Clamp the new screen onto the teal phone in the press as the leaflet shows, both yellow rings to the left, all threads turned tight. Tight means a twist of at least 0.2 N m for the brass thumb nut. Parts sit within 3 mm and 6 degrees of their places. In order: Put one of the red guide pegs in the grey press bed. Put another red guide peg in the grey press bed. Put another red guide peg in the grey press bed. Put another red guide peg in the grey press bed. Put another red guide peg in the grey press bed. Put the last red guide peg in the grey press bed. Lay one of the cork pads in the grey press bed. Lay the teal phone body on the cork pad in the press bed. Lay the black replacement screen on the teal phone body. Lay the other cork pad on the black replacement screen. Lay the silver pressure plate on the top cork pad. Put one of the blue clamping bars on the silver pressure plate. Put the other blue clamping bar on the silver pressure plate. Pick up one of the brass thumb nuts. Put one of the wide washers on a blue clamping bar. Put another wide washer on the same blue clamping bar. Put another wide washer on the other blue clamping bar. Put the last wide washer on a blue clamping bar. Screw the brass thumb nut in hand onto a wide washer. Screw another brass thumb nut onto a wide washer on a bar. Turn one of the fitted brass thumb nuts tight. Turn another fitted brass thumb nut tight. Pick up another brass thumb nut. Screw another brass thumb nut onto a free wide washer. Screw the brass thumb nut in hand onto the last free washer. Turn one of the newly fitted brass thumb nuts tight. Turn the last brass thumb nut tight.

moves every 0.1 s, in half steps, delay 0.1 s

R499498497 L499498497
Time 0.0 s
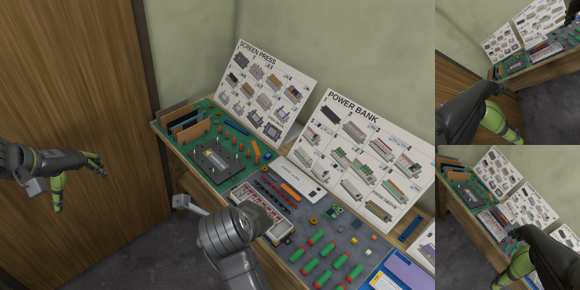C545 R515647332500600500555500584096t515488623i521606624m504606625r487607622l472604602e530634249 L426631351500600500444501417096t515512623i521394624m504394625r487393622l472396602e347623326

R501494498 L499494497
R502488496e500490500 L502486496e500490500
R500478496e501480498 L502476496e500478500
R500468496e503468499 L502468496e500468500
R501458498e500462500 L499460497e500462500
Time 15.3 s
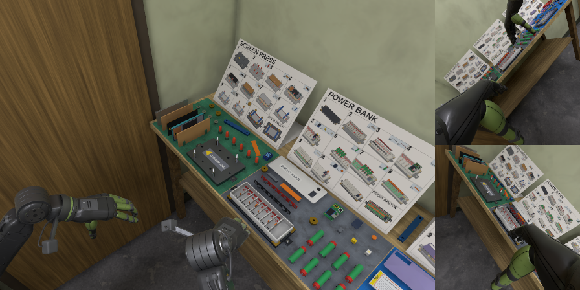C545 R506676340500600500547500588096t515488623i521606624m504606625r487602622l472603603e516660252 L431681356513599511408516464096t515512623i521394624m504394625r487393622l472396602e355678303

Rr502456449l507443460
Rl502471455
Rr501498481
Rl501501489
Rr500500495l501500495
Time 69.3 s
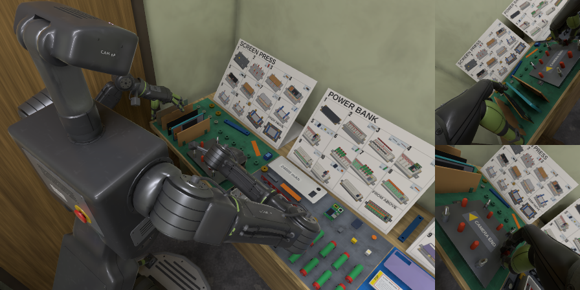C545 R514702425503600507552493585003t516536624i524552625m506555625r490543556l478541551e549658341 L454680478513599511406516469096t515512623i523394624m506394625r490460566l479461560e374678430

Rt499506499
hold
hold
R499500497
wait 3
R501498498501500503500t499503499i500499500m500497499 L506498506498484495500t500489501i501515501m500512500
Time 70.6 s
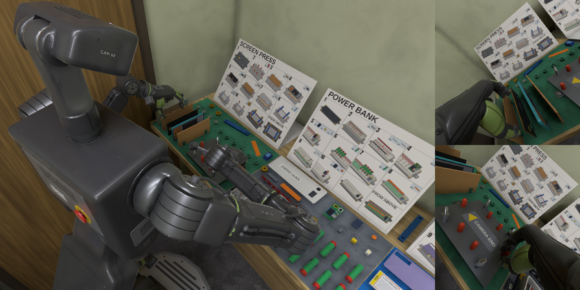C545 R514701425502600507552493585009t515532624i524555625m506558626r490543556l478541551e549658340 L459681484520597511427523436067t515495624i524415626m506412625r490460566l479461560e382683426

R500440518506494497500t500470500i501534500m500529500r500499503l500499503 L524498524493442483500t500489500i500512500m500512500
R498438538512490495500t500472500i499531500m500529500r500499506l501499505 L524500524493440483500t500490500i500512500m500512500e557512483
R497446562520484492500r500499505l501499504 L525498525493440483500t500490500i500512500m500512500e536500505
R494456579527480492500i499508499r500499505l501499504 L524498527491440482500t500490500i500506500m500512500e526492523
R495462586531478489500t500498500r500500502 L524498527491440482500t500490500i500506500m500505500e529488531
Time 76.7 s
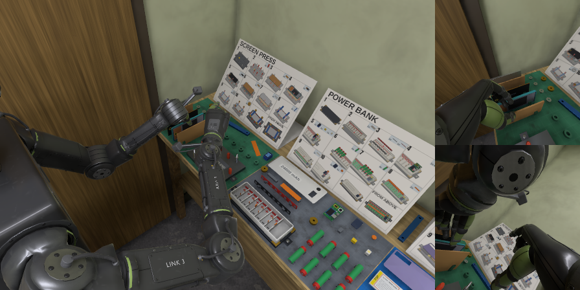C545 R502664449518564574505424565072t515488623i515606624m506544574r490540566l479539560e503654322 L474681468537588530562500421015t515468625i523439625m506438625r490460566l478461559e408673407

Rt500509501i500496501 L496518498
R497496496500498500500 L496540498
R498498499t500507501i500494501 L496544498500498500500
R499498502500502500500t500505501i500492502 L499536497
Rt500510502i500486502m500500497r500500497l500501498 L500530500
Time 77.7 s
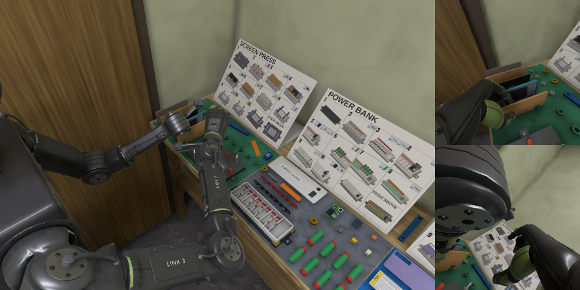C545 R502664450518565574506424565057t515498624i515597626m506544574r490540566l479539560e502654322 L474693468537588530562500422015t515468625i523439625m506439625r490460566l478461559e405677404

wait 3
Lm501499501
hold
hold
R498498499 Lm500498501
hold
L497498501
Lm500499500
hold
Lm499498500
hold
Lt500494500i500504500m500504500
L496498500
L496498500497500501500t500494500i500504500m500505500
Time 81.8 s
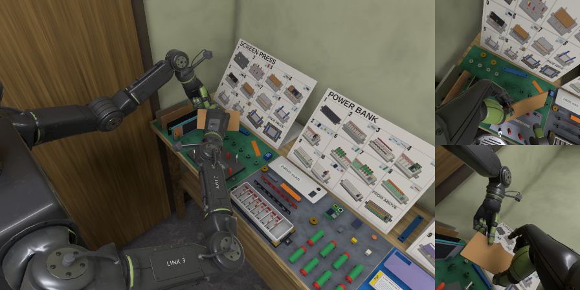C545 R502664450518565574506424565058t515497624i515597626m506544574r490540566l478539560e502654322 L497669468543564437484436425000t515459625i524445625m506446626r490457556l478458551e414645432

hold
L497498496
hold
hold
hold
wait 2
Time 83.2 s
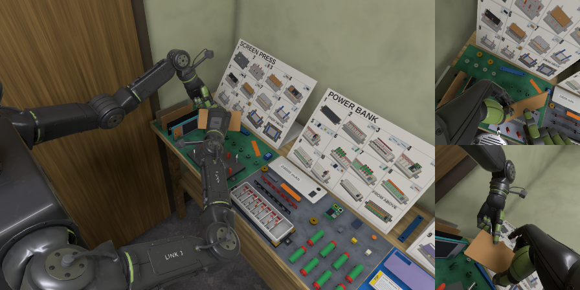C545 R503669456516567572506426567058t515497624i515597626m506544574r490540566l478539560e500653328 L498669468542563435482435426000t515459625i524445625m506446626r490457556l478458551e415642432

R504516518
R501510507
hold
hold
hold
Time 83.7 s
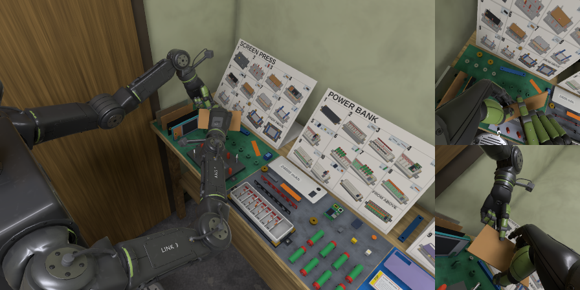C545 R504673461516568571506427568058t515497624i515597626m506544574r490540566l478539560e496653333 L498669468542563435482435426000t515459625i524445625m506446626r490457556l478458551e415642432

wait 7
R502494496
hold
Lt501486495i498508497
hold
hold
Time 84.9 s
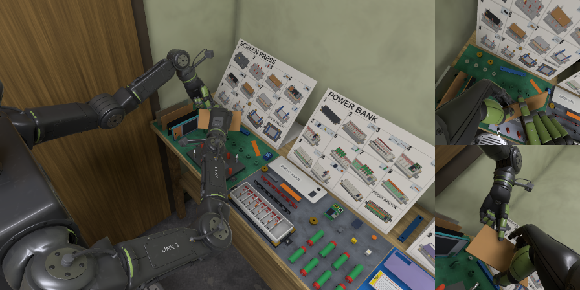C545 R504673461516568571506427568058t515497624i515597626m506544574r490540566l478539560e496653333 L498669468542563435482435426000t515459625i523445625m506446626r490457556l478458551e415642432

Rt500506500i500495500
R499496497499498502500
R499496497500498500500t500506500
Rt500506500i500496500
R497498496t500501500i500496500
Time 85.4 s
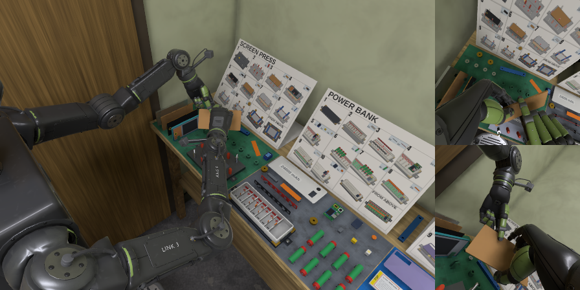C545 R504673461515568571506427568050t515503624i516592626m506544574r490540566l478539560e496652333 L498669468542563435482435426000t515459625i523445625m506446626r490457556l478458551e415642432

R497496496500502500500i500495500
Rt500504500i500498500r500500499
Rt500509500i500496500m500500497r500500497l501500498
R499498497
Rt500509500i500494500m500500497r500500497l501500497
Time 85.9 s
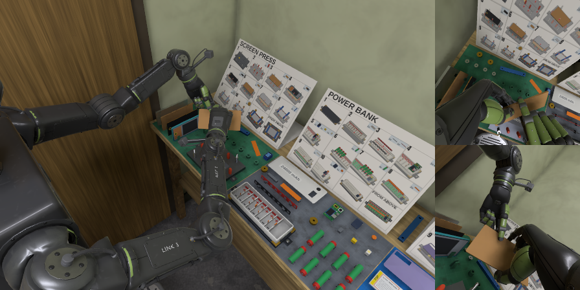C545 R504673461516568571506427568047t515504624i515590625m506544573r490540565l479539559e496653333 L498669468542563435482435426000t515460625i523445625m506446626r490457556l478458551e415642432

Rm500500497r500500497
Rm500500497r500500497l500500498
Rm500500497l500500498
hold
Rt501507501m500500498r500501498l500501498 Lt500489496i499506497m500506497
Lt500496499i500502499m500502499
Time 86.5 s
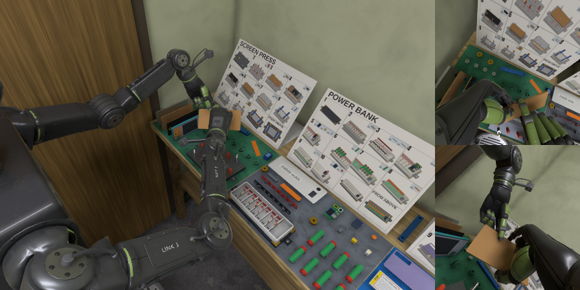C545 R504673461516568571506427568047t515505624i515590625m506544568r490540561l479540555e496653333 L498669468542563435482435426000t515460625i523445625m506446626r490457556l478458551e415642432

L499498497501502503500t500501500i500499500m500499500
Lt500503500i500497500m500497500
L496494498501498498500t500505500i500495500m500495500
L487482511t500511499i500490500m500491499r500502504l500501501
L476468528t500508500i500494501m500493500r500501503l501502506
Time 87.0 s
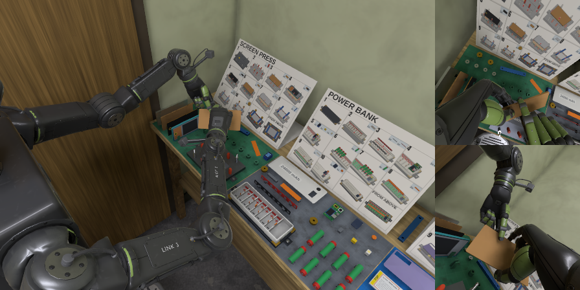C545 R504673461516568571506427568047t515505625i515590625m506544567r490541559l479540554e496653333 L497669468542563435482435426006t515463625i523442625m506443626r490457556l478458551e415642432

L459472535510490503500m500496500r500502507l500501504
L445486534519476508500t500501500r500500504l500501503
R498502492493508505500 L436504527526468511500r500500504l500500502
R495504484485516510500 L434512522532464512500t500499500r500500502
R496506478481522515500 L436518518532462512500r500500502l501500502
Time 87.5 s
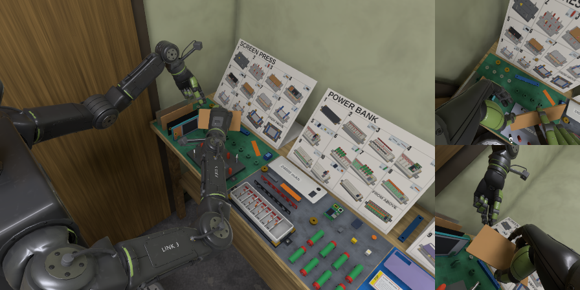C545 R504673460517570569509429570047t515505625i515590625m506544567r490541559l479540554e497652333 L486666478548572450497445417020t515470624i523436626m506436625r490459563l478460556e407647435

R498512474475526516500 L439518517532462512500
R496514473473528517500 L439518517532462512500r500500501l500500502
R495514475472530519500e501472519 L438520519532462512500r500501501l500500501
R495514475472530519500e495476522 L438520519532462512500
R496512473473530517500e490480527 L441522518532462512500r500501501
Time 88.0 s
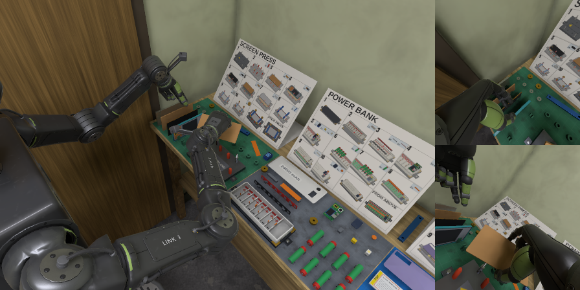C545 R503678454518586547537450578047t515505625i515590625m506544567r490541559l479540554e500645335 L469672486549587494535474410019t515470625i523436626m506436625r490459565l478461559e394660433

R494514472473528517500 L446528517530464511500
R498514474474528520500 L451536515527468510500
R498514474474530520500t499507500r500501500 L469542506517480507500
R498516474473530517500 L488540501507492504500e490510493
R499528477475526516500 L498524499
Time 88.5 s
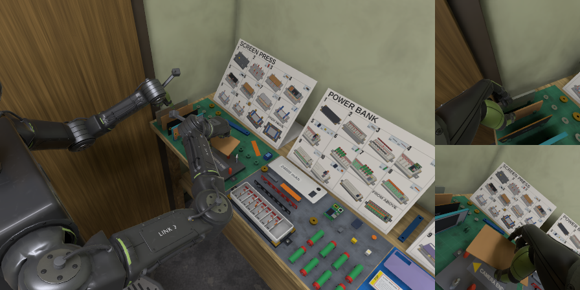C545 R502683446510598519565479573047t515505625i515590625m506544567r490541559l479540554e496641342 L455681492538588529562499421019t515470625i523436626m506436625r490460566l478461559e386667429

R500538479478522516500e475492530
R499544486486514509500e482490525 L500498496
R499538493495506502500e490492515
R500524496e494496508
hold
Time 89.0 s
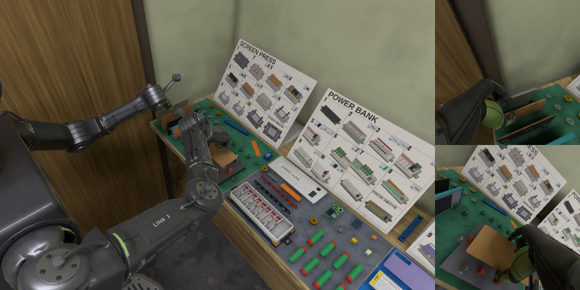C545 R501694442501600502578498563047t514505625i515590625m506544567r490542559l479540553e491639348 L454685492537588530562500422019t515470625i523436626m506436625r490460566l478461559e385668429

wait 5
R500498496
hold
hold
hold
hold
Rt501507500i500493501
L500496496
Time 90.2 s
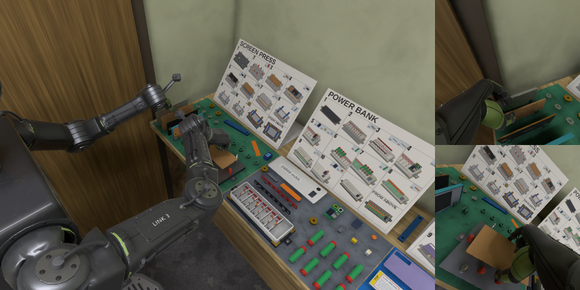C545 R501695442502600502578498563047t514505625i515590625m506544567r490542559l479540553e491639348 L454685492537588530562500422019t515470625i523436626m506436625r490460566l478461559e385668429

hold
hold
hold
R497506496501504503500
R496514495502506505500e494500506
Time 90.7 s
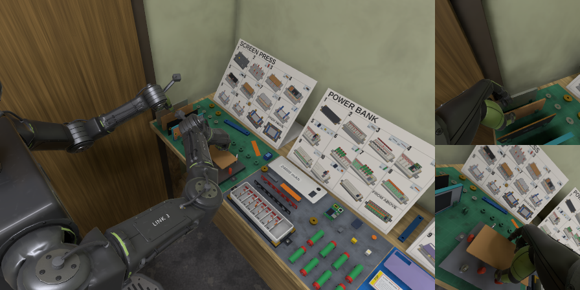C545 R501695442501600502578498563047t515505624i515590626m506544567r490542559l479540553e491639348 L454685492537588530562500422019t515470625i523436626m506436625r490460566l478461559e385668429

R497518496e496496507
R499516497e494498506
R499514497
R499514497
R499516497
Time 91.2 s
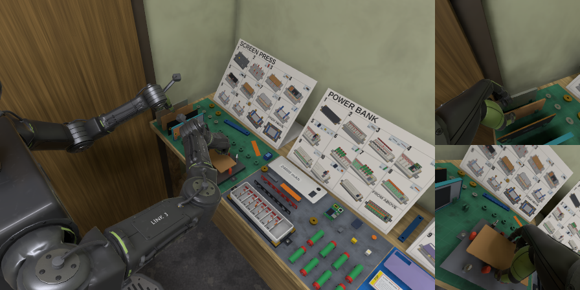C545 R501700441499600502579499561047t515505624i515590626m506544567r490542559l479540553e491639348 L454684492537588530562500422019t515470625i523436626m506436625r490460566l478461559e385668429

R499516497
hold
R499500497500500500500
hold
hold
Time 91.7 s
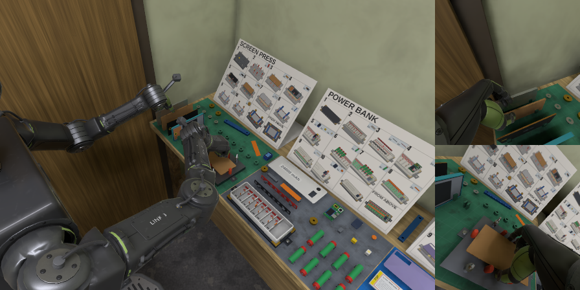C545 R501703442499600502579499561047t515505624i515590626m506544567r490542559l479540553e489641349 L454685492537588530562500422019t515470625i523436626m506436625r490460566l478461559e385668429

R500498496500500500500
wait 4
R499498497
Rt500505500i501495500
R499498497502500501500t500502500i500498500
Rt500499500i500501500
Rt500497500i499503500
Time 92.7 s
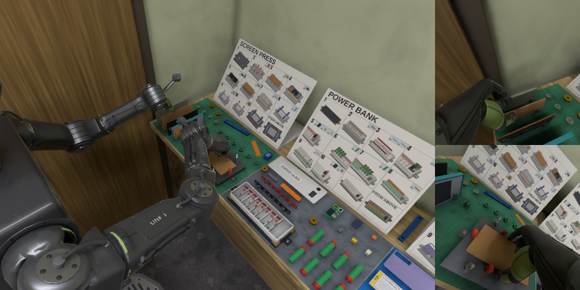C545 R501703442499600502579500561047t515505624i515590625m506544567r490542559l479540553e489641349 L454685492537588530562500422019t515470625i523436626m506436625r490460566l478461559e385668429

Rt500495500i500505500
R499498497498500499500t500492500i500506500m500500503r500500502l500499502
R499492497t500493500i500503500m500500505l500499504
R499470497m500500506
R500444496t501500500r500500502l500500504
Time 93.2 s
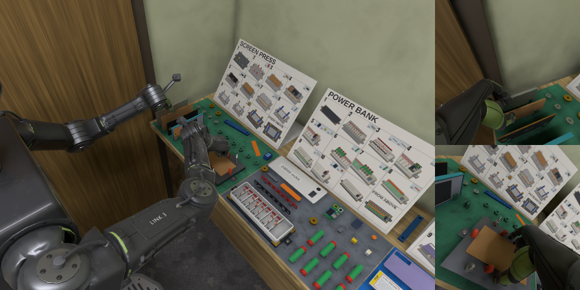C545 R500703442499600502579500561059t515497624i515597625m506544569r490542561l478540555e489641349 L454685492537588530562500422019t515470625i523436626m506436625r490460566l478461559e385668429

R500426496504496497500t500501500l500500502
R500418500510492494500t500501500m500500501r500500502e532464487
R499420502518482487500m500500501r500500502l501500501
R498426504525474482500 L503496495
R498438504530468477500r500500502 L517494477
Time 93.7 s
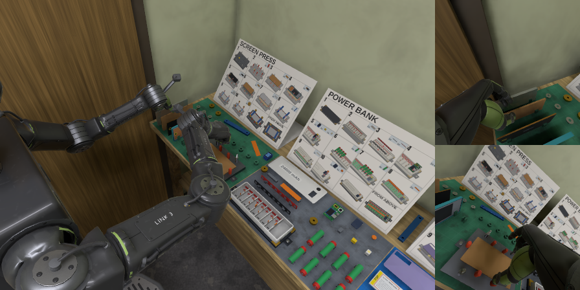C545 R501685442504599509575491566058t515497624i515597625m506544574r490541563l478539559e497634345 L454685492537588530562500422019t515470625i523436626m506436625r490460566l478461559e385668429

R499452506534466475500r500499501 L531492458
R499464506534466475500 L545488440
R499470506533466477500r500499501 L552490432
R499472506534464475500 L543506444
R499474506534464475500 L527522462
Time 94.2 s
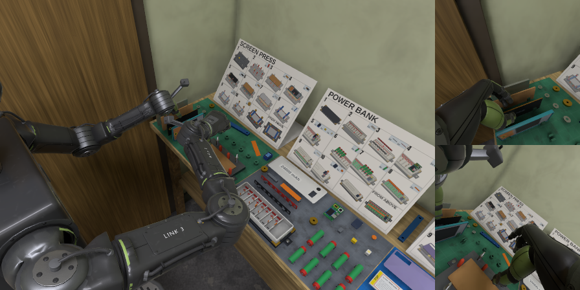C545 R501671446518589542545455577058t515497624i515597625m506544574r490541565l479539560e506635333 L464683480537588530562500422019t515470625i523436626m506436625r490460566l478461559e393669424

R499476506533466477500 L510530481e503506490
R501476507532468478500 L501532494
R502480505525474482500 L497530501
R501488503518482487500 L498526499
R499492502511490492500 L499514497
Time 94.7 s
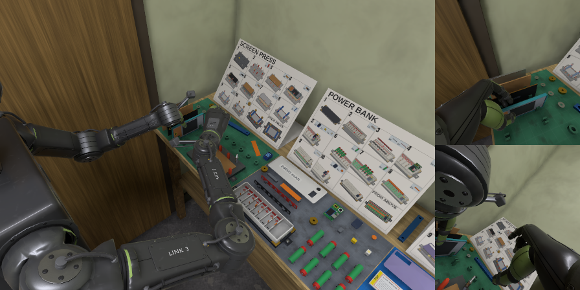C545 R501665449518569570510428568058t515497624i515597625m506544574r491540566l479539560e507644324 L467691475537588530562500422019t515470625i523436626m506436625r490460566l478461559e394671421

hold
hold
hold
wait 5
L500498500t500494500i501507500m500505500
L499498502499500502500
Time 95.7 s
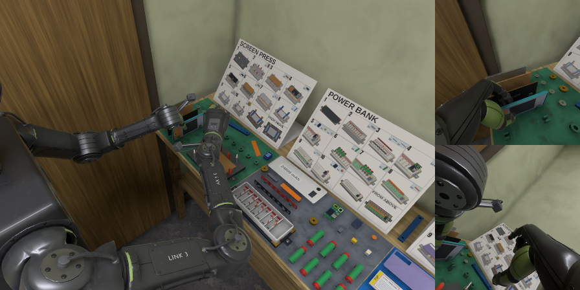C545 R502664450518565574505424565058t515497624i515597625m506544574r491540566l479539560e506647323 L467693475537588530562500422019t515470625i523436626m506436625r490460566l478461559e394672420

Lt500494500i500507500m500505500
L498498499501500498500t500494500i500508500m500505500
Lt500495500i500507499m500505500
Lt500498500i500503499m500506500
L498498499t500499499i499502498m500506499
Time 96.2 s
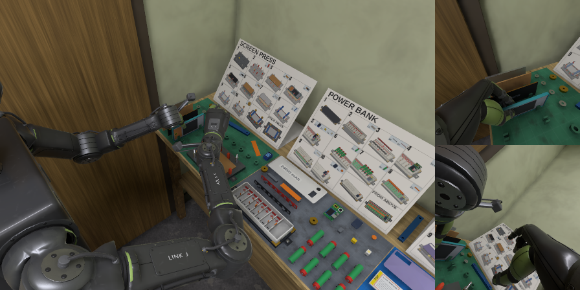C545 R502664450518565574505424565058t515497624i515597625m506544574r491540566l479539560e506647323 L467693476537588530562500422004t515463625i525445627m506444626r490460566l478461559e394672420

Lt501488496i499506498m500502498r500500499
Lt502479493i498508497m500503497r500500497l501500498
L499494497t503474490i497510496m499506496
L499476497r500500497l501500497
L498454499t503476491r500500497
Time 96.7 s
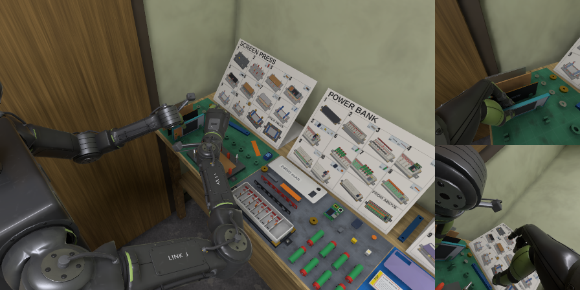C545 R502664450518565574505424565058t515497624i515597625m506544574r491540566l479539560e506647323 L467693476537588530562500422001t515464625i524449626m506447625r490460564l479460558e394672420

L498432499i498511496r500500497l500500498
L502422496498504499500r500500497l500500498e516474522
L516428495488516496500e516470525
L531444494477526492500i496509497r500499497l500499498
L538464493472532489500
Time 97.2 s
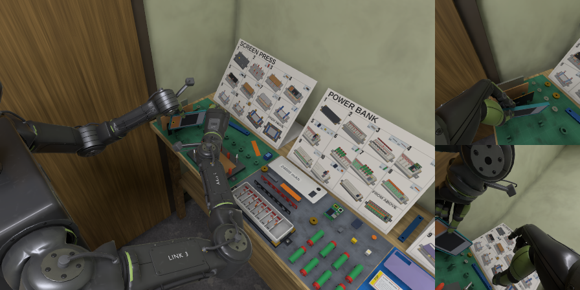C545 R501664450518565574505424565058t515497624i515597625m506544574r491540566l479539560e506647323 L469677475540589524558496419000t513463625i525450626m506446625r490460560l479460554e397667425

L541482490473534488500t506476491l500499498
L541490490473534488500i497510496r500499498l500499498
L541488490473534488500
L541488490473536488500
L543490491472536489500i496512495m500508496r499498499
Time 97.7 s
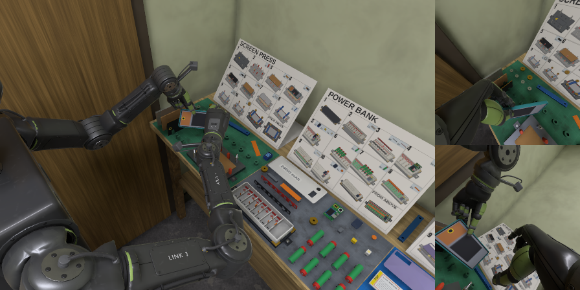C545 R502664450518565574505424565058t515497624i515597625m506544574r491540566l479539560e506647323 L481672472550585487529469410001t513462625i525448626m506446625r490459556l478459551e402661427

L542490493472534489500
L541490490473534488500
L541490490473532488500
L539492491473530490500
L529492493480524491500
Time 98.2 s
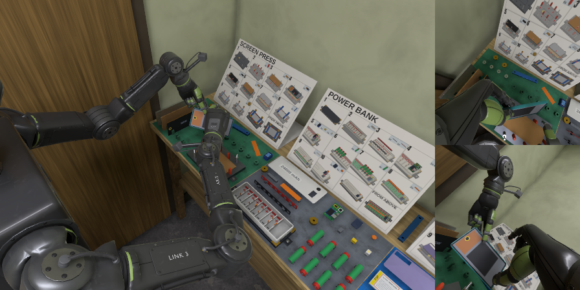C545 R502664450518565574505424565058t515497624i515597625m506544574r491540566l479539560e506647323 L493670469547571448495444418001t513462625i523447626m506446625r490457556l478459551e410651430

L520494492488516493500
L510494494495508497500
L502496496498502499500t507477491
hold
hold
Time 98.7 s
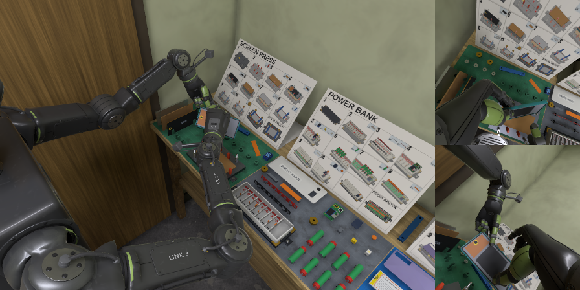C545 R502664450518565574505424565058t515497624i515597625m506544574r491540566l479539560e506647322 L498669467542563434481435426001t513462625i523447626m506446625r490457556l478459551e416642431

hold
hold
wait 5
L496496498
hold
hold
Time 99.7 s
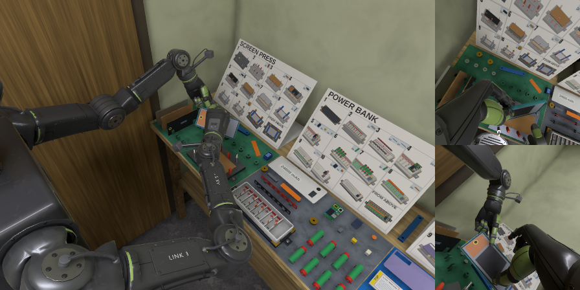C545 R502664450518565574505424565058t515497624i515597625m506544574r491540566l479539560e506647323 L498669468542563435482435426001t514462625i524447626m506446625r490457556l478459551e415643431

hold
R497506501503506506500e487516507
R496516507508514511500
R495524513512520516500
R496528516514522516500
R496530516512520516500e444552525
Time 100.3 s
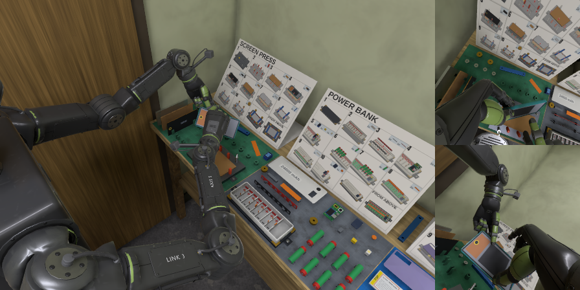C545 R501667452519562576516422560058t515497624i515597625m506544574r491540566l479539560e500655324 L498669467542563435482435426001t514462625i524447626m506446625r490457556l478459551e415643431

R500528518510516512500e452534527
R503522520e461520527
R504516518501504503500
R502508508
hold
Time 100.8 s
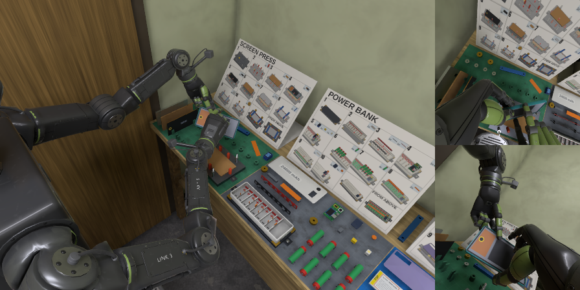C545 R502675458523559577530420552058t515497624i515597625m506544574r491540566l479539560e489663331 L497669468542563435482435426001t514462625i524447626m506446625r490457556l478459551e415643431

hold
hold
R499496497
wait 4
R499496497502498501500t500505500i500495500
hold
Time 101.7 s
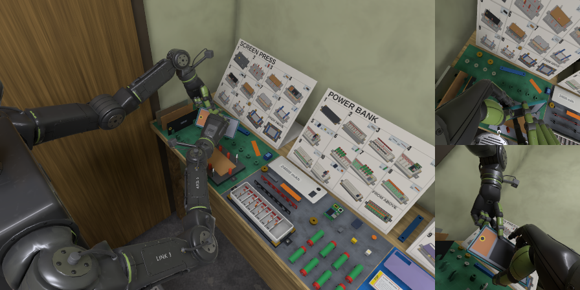C545 R502675458523560577530420552058t515497624i515597625m506544574r491540566l479539560e488663331 L497669468542563435482435426001t514462625i524447626m506446625r490457556l478459551e415643431

Ri500496500
R499496497501500498500t500504500i500496500
Rt500504500i500495500
Rt500504500
Rt500502500i500498500
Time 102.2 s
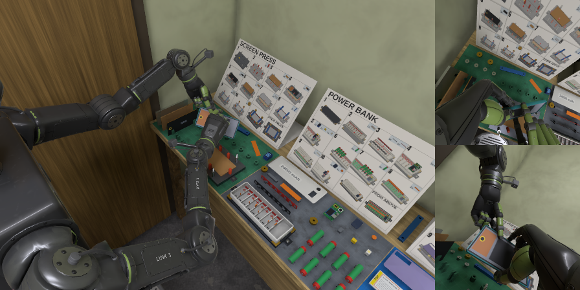C545 R502675458522559578530420552048t515503624i515589625m506544574r491540566l479539560e488664331 L497669468542563435482435426001t514462625i524447626m506446625r490457556l478459551e415643431

Rt500507500i501493500m500500498r500500498l500500499
Rt500512500i501488500m500500497r500500497l500500497 Lt508477491m499507497
Rt500513500i501487500m500500497
Rt501515500i501485500m500500497r500500497l501500497
Rm500500497r499500497l501501498
Rm500500497l501501498
Rt500515500m500500497r500500497l500500498
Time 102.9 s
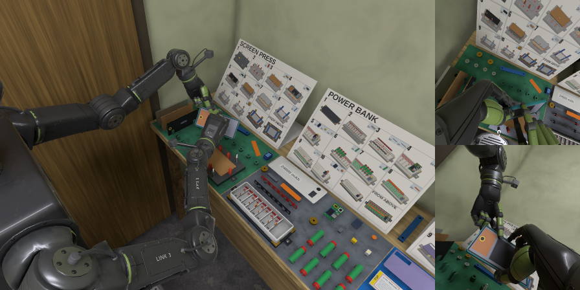C545 R502675458522559578530420552047t516504624i515588625m506544569r490540561l479540555e488664331 L497669468542563435482435426001t514462625i524447626m505445625r490457556l478459551e415643431

Lt506482494i498510497m500505498
Rm500500497r500501497l500500498 Lt502494498i500503499m500502499
Lt500501500i500499500m500499500
Rm500500497l500501498 Lt500503500i500497500m500497500
L496494498t500505500i500495500m500495500
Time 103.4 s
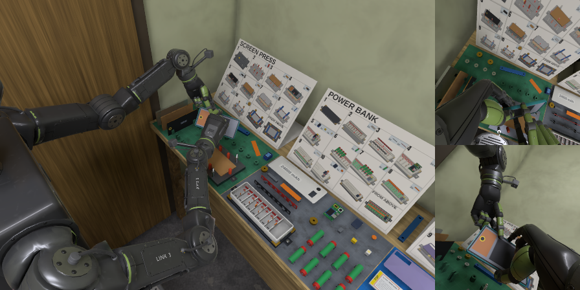C545 R502675458522559578530420552047t515504624i515588625m506544565r490541558l479540553e488664331 L497669468542563435482435426004t514464625i524445627m506444625r490457556l478459551e415643431

Rm500501498r500501499 L489482512t501506499i500487500m500492500r500502504l500501501
L476470528502498501500t501504499i499493499m500496500r500501504l501502505
L459474535510488503500t501501500i499498499r500502507l500501504
R497496496497502501500t501515500r499501499l500501499 L444488534519478508500m501501500r500500504l500501503
R498498492491506504500 L436506527527468512500r500500503l500500502
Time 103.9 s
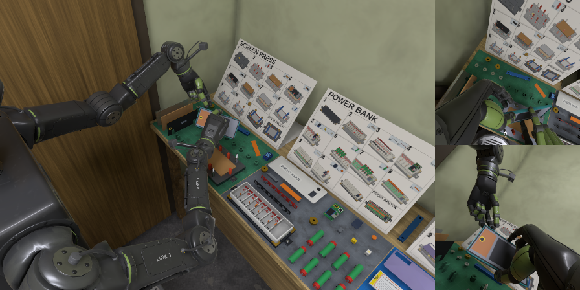C545 R502675458522559578530420552047t515504624i515588625m506545563r490542557l478541552e488664331 L491665474545567440487439422016t515469625i523437626m506438625r490459562l478460555e413642434

R500500487484510509500 L435514520532462512500t500499500r500500502
R501504480476514515500 L438520515532462512500r500500502l501500502
R500506479471516516500 L440520516532462512500r500500502e450544496
R498510478468516517500 L441520518532462512500r500500502l501500502
R499510477467518519500 L439522517532462512500
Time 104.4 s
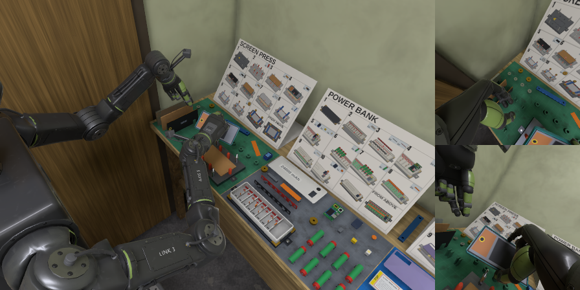C545 R502677454523576561545436562047t515504624i515588625m506545563r490542556l478542551e493658332 L474670482551584481524465409015t515468625i523438626m507439625r490459565l479461558e399657433

R499508477466518521500e507466524 L439522517532462512500r500501501
R499508477467518519500e503466529 L441524518532462512500l500500501
R501510478467518519500 L447530515530464511500
R501510478467518519500 L452538513527468510500
R500510479467518519500 L470542509517480507500
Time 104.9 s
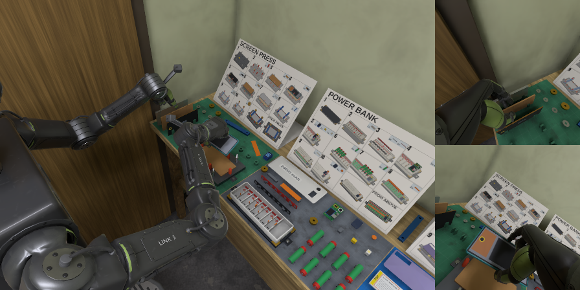C545 R501682447515594531565467568047t515504624i515588625m506545563r490542556l478542551e494651338 L458678490541588523557495418015t515468625i523438626m507439625r490460566l478461559e388665430

R501514480467518519500 L487542502
R501526480470516518500e485472533 L497524496
R500536482476512515500e489472528 L500506496500500500500
R500540487486508509500e491482520
R502536492494504503500e494490511
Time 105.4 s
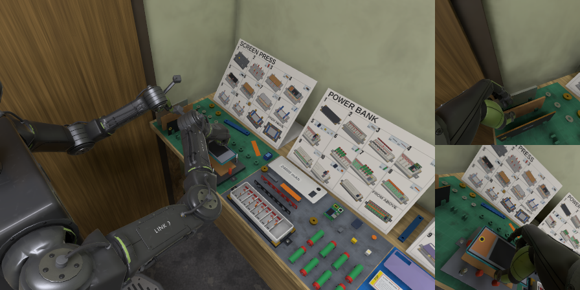C545 R501690442501600504577496563047t515504624i515588625m506545563r490542556l478542551e490644346 L455686491537588529562500422015t515468625i523438626m507439625r490460566l478461560e386669427

R501520494e497496505
R499504497
hold
R499496497t502515500i500486500r500501500
hold
